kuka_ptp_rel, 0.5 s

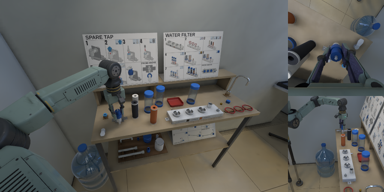R joints -54 106 80 102 72 96 107, 712 2 96, 0 0 -100, -38 92 0, 33. Torso joints 570. Base. Camera 242 -22 517, 80 -20 -57, -25 -97 0

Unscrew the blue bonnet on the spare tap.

PTP_REL {A1 -0.71, A2 4.11, A3 2.80, A4 -0.01, A5 -3.44, A6 -3.60, A7 -57.89}
GRIP(0.9)
